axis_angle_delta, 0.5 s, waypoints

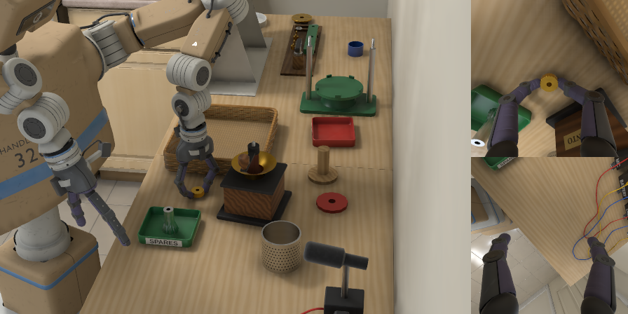R 349 -150 200, 27 11 -96, 94 -26 24, 126, tips 0 -74 146, 0 74 147. L 280 247 17, 0 0 -100, 43 90 0, 24, tips 0 20 145, 0 -20 146. Base. Camera 1130 -925 1025, -45 71 -54, 86 52 -3

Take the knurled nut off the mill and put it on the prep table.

right position: 0.0 0.0 0.0; rotation: 0.81 0.58 0.00 0.4
left position: 0.0 0.0 -0.2; rotation: -0.31 -0.51 0.80 0.2; gripper: 3.9; thumb: 0.0 0.8 0.0; index: 0.0 -0.8 0.0
base: 0.0 0.0 0.0
